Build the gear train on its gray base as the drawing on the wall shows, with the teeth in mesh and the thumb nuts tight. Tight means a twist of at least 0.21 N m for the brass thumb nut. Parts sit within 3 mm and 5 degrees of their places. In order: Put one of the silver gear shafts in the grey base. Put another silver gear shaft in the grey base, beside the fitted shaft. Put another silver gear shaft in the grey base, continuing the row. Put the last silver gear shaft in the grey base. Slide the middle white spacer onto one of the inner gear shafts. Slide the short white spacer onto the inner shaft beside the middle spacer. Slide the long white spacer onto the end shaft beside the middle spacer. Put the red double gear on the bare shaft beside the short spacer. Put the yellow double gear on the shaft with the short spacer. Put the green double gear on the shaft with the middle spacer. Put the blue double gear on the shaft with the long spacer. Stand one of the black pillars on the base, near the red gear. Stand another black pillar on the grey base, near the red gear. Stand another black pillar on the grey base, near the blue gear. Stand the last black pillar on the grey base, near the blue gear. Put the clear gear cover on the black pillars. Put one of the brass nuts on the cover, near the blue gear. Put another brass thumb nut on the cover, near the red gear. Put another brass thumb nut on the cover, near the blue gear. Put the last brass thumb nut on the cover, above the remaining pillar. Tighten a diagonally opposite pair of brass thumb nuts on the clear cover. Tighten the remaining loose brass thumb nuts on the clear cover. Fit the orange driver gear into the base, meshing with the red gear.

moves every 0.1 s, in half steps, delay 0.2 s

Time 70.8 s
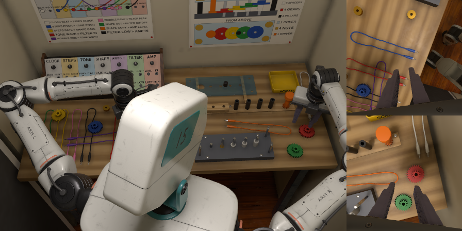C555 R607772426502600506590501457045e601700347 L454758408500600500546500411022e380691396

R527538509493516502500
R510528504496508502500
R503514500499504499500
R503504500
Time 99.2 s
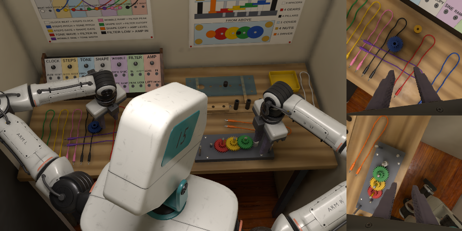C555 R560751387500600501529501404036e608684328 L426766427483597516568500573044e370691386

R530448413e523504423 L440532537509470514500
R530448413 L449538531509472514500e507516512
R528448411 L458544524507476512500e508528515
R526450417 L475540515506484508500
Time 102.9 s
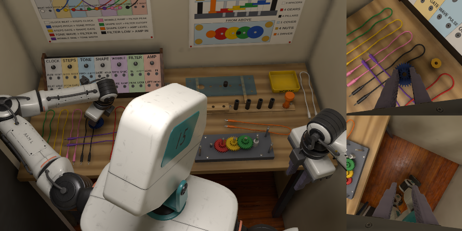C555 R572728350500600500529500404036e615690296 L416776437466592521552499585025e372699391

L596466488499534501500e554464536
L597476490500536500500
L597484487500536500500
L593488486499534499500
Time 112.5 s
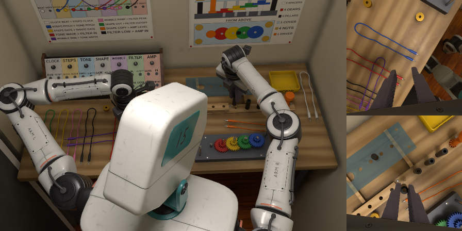C555 R544768451514598515573500432017e565696372 L454758408500600500561500421035e380695397

R430472432
R430474432
R430476432 L500500500
R430478432
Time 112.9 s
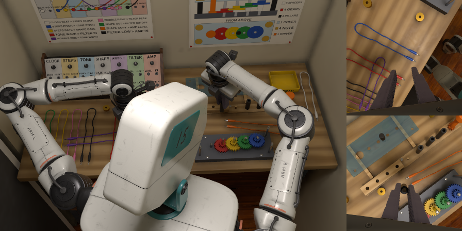C555 R529761437515598516573500432017e567687369 L454758408500600500561500421035e380694397

R436484437
R446492447
R466504466
R482514484
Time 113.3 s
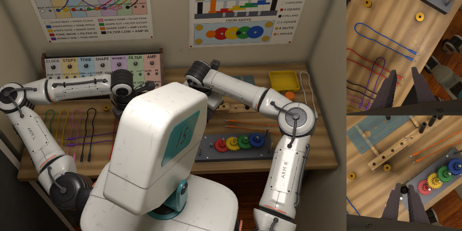C555 R514756422514598516573500431017e564682368 L454758408500600500561500421035e380694397

R493512493
hold
hold
hold
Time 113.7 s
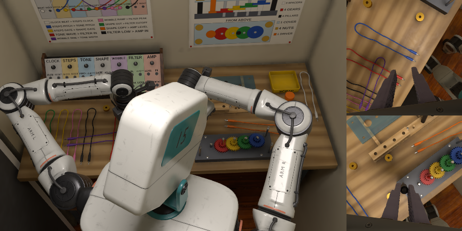C555 R511758419514598515573500431017e564683368 L454758408500600500561500421035e380694397

R500510503
R500518503
R501520501
R501522501
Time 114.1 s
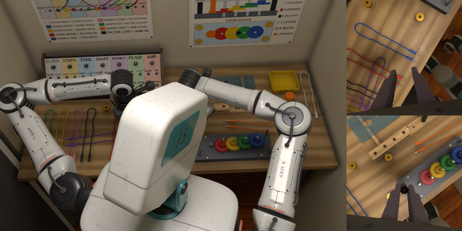C555 R511760419514598515573500431017e564684369 L454758408500600500561500421035e380694397

R500536500
R500548500
R499554501e496518507
R500554500
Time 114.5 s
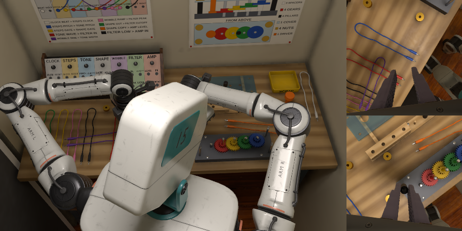C555 R511768419514598515573500431017e564687370 L454758408500600500561500421035e380694397

R500540500
R500524500
R500512500
hold
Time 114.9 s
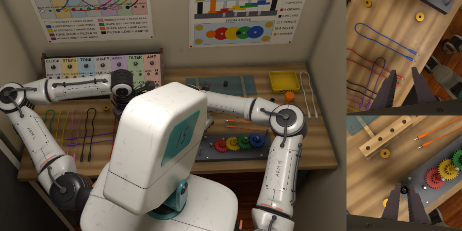C555 R511777419514598515573500431017e563691371 L454758408500600500561500421035e380694397

hold
R500500500500500500510
hold
hold
hold
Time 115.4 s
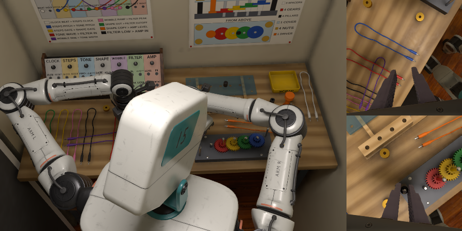C555 R511777419514598515573500431027e563691371 L454758408500600500561500421035e380694397

R500488500
R500468500
R501452501
R506444505
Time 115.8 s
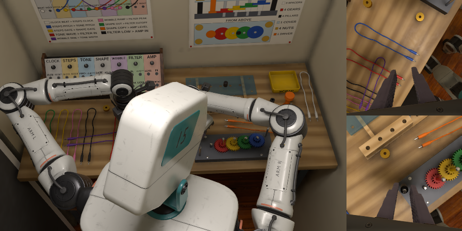C555 R511774419514598515573500431027e563690371 L454758408500600500561500421035e380694397

R526452519500500500507
R552476541
R573496557
R583508564
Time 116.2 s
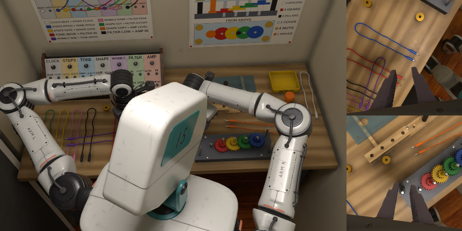C555 R517765424514598515573500432033e566686369 L454758408500600500561500421035e380694397

R587514565
R587516565
R586516564
R584514565
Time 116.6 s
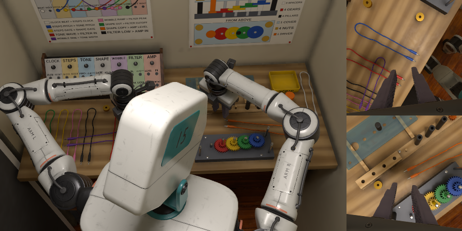C555 R536767438514598514573500432034e571692368 L454758408500600500561500421035e380694397

R584516565
R581522565
R567532554
R544546535
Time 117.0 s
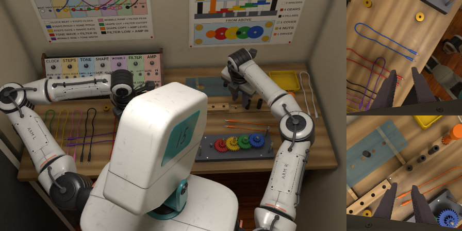C555 R555771452514598514573500432034e568700371 L454758408500600500561500421035e380694397

R520548519
R506538508
R500522503
hold
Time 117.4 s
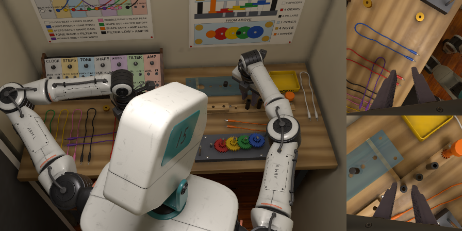C555 R561781457514598515573500432034e564707374 L454758408500600500561500421035e380694397

hold
hold
R499500501500500500466
hold
hold
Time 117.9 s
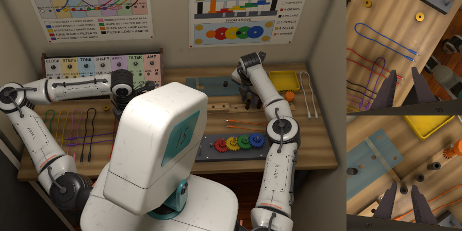C555 R561782457514598515573500432034e564708374 L454758408500600500561500421035e380694397

hold
hold
hold
hold
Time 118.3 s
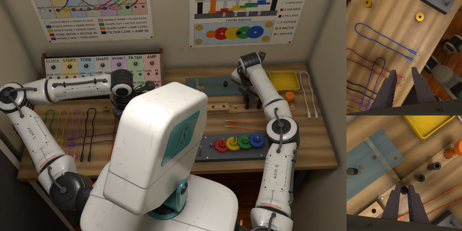C555 R561782457514598515573500432017e563708374 L454758408500600500561500421035e380694397

hold
R500480500
R497460497
R487446485
R475442471
R459448450
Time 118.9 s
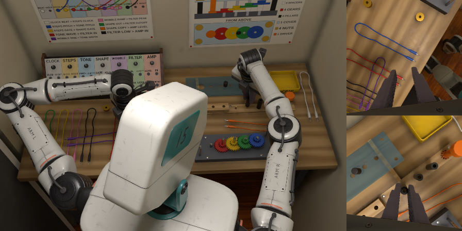C555 R560774456514598515573500432017e566703372 L454758408500600500561500421035e380694397

R443460433e540446472
R434470424
R429476420
R429480420
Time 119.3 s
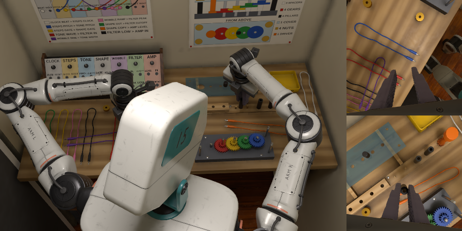C555 R548765443515598516573500432017e574691367 L454758408500600500561500421035e380695397

R431482422
R430482423
R428480422
R428480422
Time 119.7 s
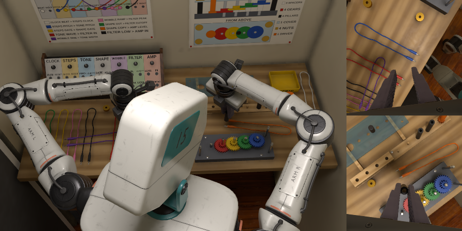C555 R532760425515598516573500432017e577685363 L454758408500600500561500421035e380694397

R430482423e479468496
R434488427
R443496435
R462508459
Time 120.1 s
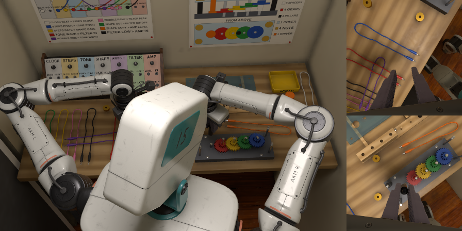C555 R517756408515598516573500432017e572678362 L454758408500600500561500421035e380694397

R481516479
R491512492
hold
hold
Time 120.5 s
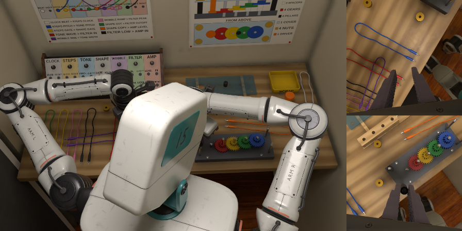C555 R512758402514598515573500432017e570678363 L454758408500600500561500421035e380694397

hold
R501510501
R500518500
R500520500
R500522500
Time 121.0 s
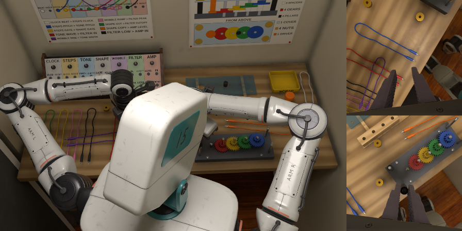C555 R512760402514598515573500431017e570679364 L454758408500600500561500421035e380694397

R500536500
R500550500
R500556500
R500552500
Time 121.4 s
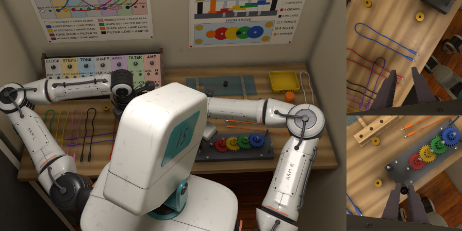C555 R512767402514598515573500431017e570683366 L454758408500600500561500421035e380694397

R500538500
R500524500
R500512500
hold
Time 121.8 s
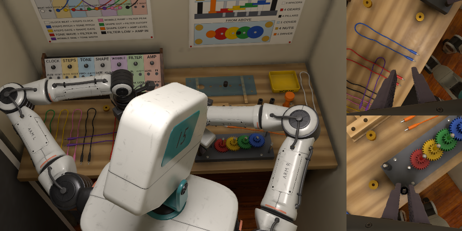C555 R512777402514598515573500432017e569687368 L454758408500600500561500421035e380694397

hold
R500500500500500500510
hold
hold
hold
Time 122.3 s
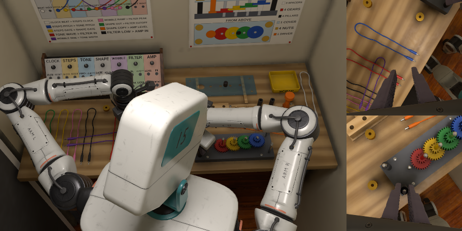C555 R512778402514598515573500432017e569687368 L454758408500600500561500421035e380694397

hold
hold
R500496500
R500480500
R500462500
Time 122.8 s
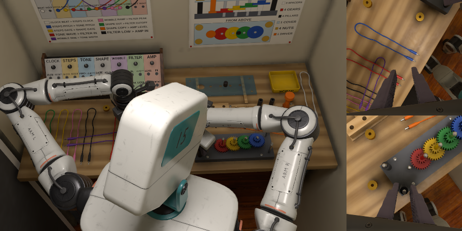C555 R512777402514598515573500432027e569687368 L454758408500600500561500421035e380694397

R503448503
R509444508e507470484
R532460530e518480484
R555480549500500500507
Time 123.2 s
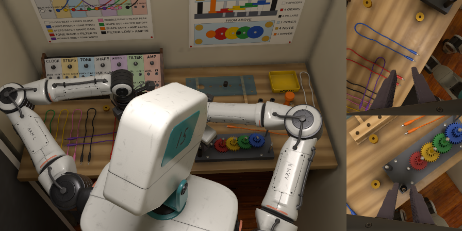C555 R512767403514598515573500432027e570682365 L454758408500600500561500421035e380695397

R570498563
R574508570
R577512570
R577512570
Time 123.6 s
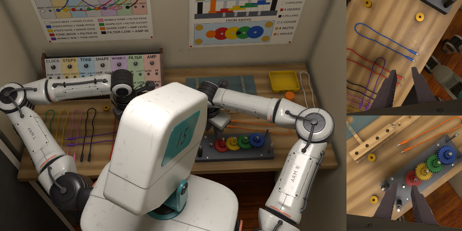C555 R527765416514598515573500432034e577684363 L454758408500600500561500421035e380694397

R576510571
R576510571
R577510570
R577510570
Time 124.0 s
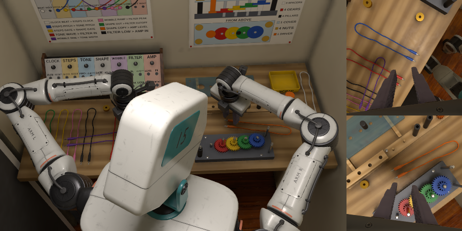C555 R544767432514598514573500432034e580690363 L454758408500600500561500421035e380694397

R576512571
R573512571
R569514567
R563520562
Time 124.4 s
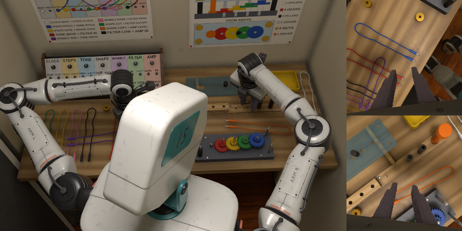C555 R562770447514598514573500432034e577697367 L454758408500600500561500421035e380694397

R547534547
R526546527
R510542515
R502530507
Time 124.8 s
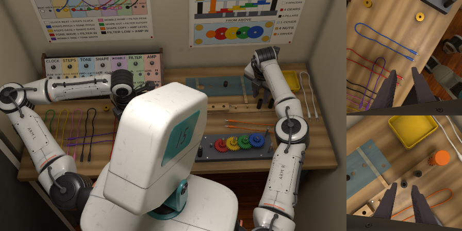C555 R572777457513598514573500432034e567706372 L454758408500600500561500421035e380694397

R499516501
R499506501
hold
R499500501500500500466
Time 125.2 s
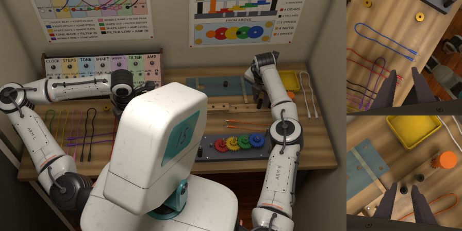C555 R573782458514598515573500432034e566709373 L454758408500600500561500421035e380694397

hold
R499500499
hold
hold
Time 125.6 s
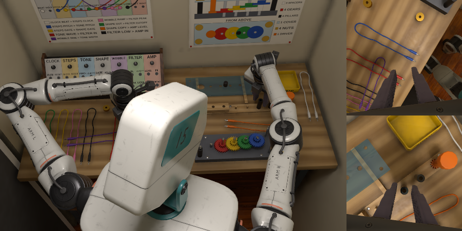C555 R573782458514598515573500432034e566709373 L454758408500600500561500421035e380694397

hold
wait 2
R500484500
R500466500
R501454493
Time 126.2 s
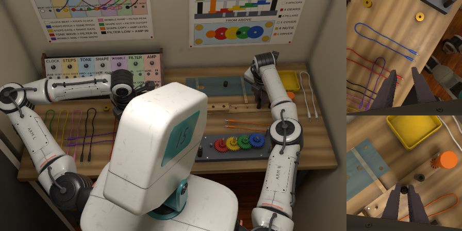C555 R573781458514598515573500432017e566708373 L454758408500600500561500421035e380694397

R501448482
R502448463
R501450446e567446458
R502454431
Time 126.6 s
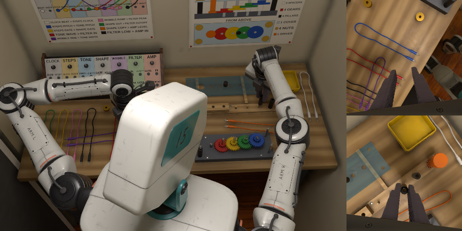C555 R573771455514598515573500432017e574700369 L454758408500600500561500421035e380694397

R502460416
R503464412
R503468412
R500476421
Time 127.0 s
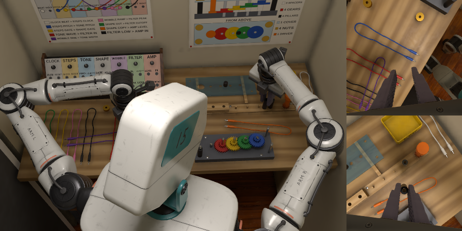C555 R573761439515598516573500432017e590689355 L454758408500600500561500421035e380695397

R501486432
R500502456
R501512479
R501512493
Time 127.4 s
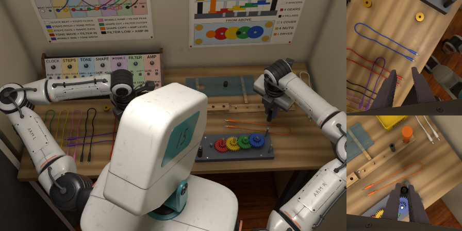C555 R573757423514598516573500432017e599687345 L454758408500600500561500421035e380695397

hold
hold
hold
R497508500
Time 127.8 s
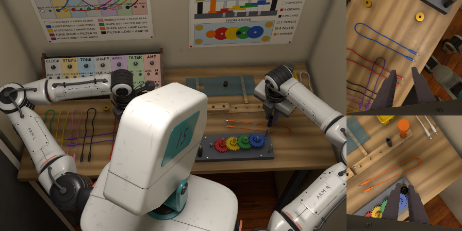C555 R573758421514598515573500431017e599687345 L454758408500600500561500421035e380695397

R497516500
R499520501
R500524500
R500536500
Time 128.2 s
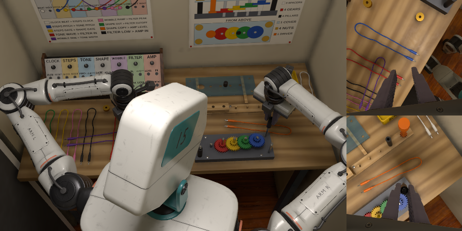C555 R573761421514598515573500432017e599688345 L454758408500600500561500421035e380695397

R500548500
R500558500e502520507
R500554500e500514506
R500538500
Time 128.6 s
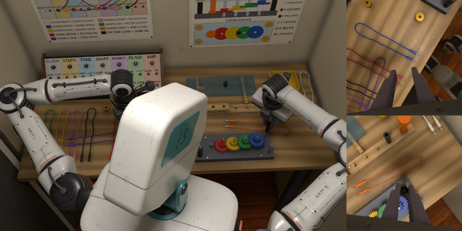C555 R573771421514598515573500431017e599692347 L454758408500600500561500421035e380694397

R500522500
R500512500
R500504500
hold
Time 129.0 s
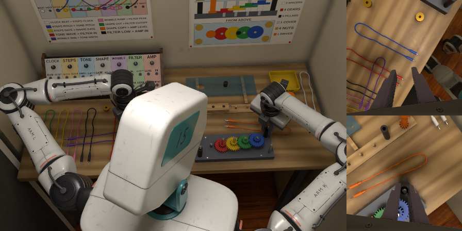C555 R573777421514598515573500432017e599694347 L454758408500600500561500421035e380694397

hold
R500500500500500500510
hold
hold
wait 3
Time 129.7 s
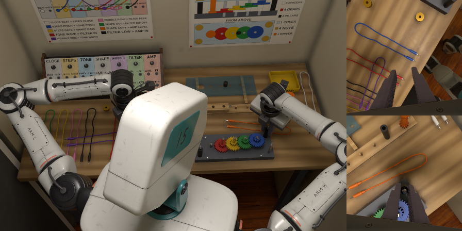C555 R573777421514598515573500431027e599694347 L454758408500600500561500421035e380694397

R500490500
R500474500
R500456500
R500444503
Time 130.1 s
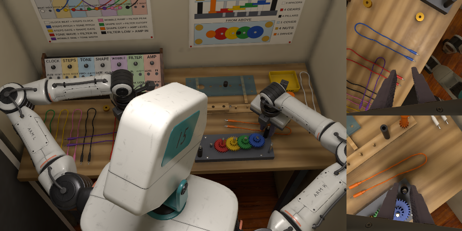C555 R573776421514598515573500431027e599693347 L454758408500600500561500421035e380694397

R505450518500496500507
R511472541500492500500
R519494564500488500500
R524510580500484500500
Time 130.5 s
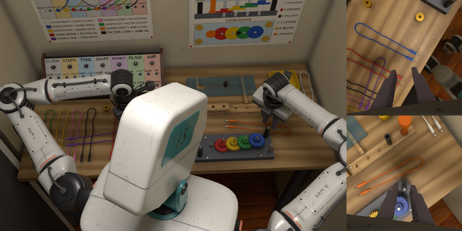C555 R574765424514598515574500433028e598690348 L454758408500600500561500421035e380694397

R526520590500482500500
R527522594501482499500
R525526587501482499500
R519530573503486497500
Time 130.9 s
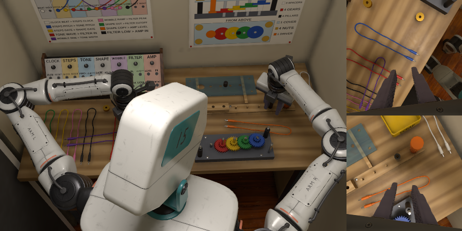C555 R579768442511598516582500443034e587697360 L454758408500600500561500421035e380694397

R517534557503490497500
R511540538504492498500
R506544520503494500500
R503536508
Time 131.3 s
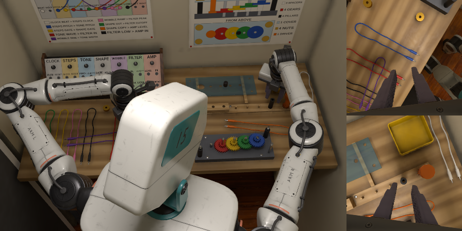C555 R583774456510598517587500451034e572706370 L454758408500600500561500421035e380694397

R502524504
R501512501
hold
hold
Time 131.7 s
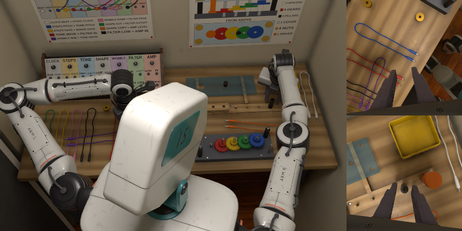C555 R584781458509598518588500453034e570710371 L454758408500600500561500421035e380694397

R500500500501500499466
hold
hold
hold
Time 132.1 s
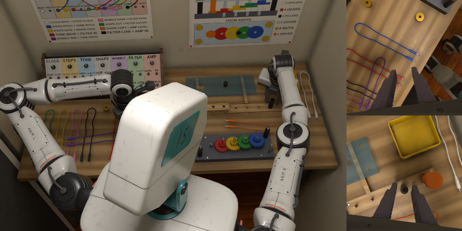C555 R584782458510598518588500453034e571710371 L454758408500600500561500421035e380694397

hold
hold
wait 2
R500480500
R499458499
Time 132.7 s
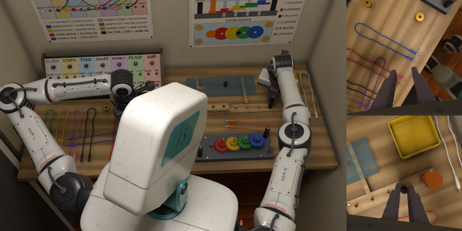C555 R584782458510598518588500453016e571710371 L454758408500600500561500421035e380694397

R497442492500494500500
R497434480499488501500
R495436462499484501500
R490444444499480501500
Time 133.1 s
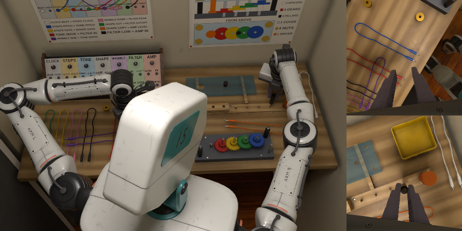C555 R583770456509598519590500457016e576703368 L454758408500600500561500421035e380694397

R486456424499478501500e579452434
R481464409499476501500
R480476399499474501500
R481482397497472500500
